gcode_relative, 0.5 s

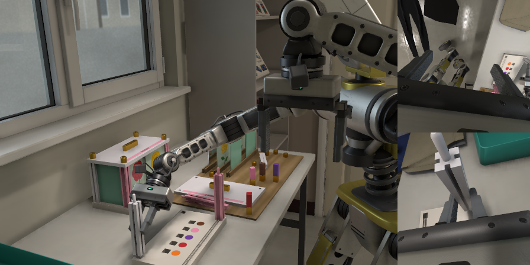R 631 -82 106, 51 65 -57, 79 -62 0, 24. L 378 301 414, 0 0 -100, 71 -71 0, 110. Base. Camera 686 859 626, -23 -93 -28, -97 25 -4

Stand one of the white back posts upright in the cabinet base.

T1 G91 G1 X0.3 Y0.1 Z-17.7 A-1.2 B0.9 C-0.1 S0.0
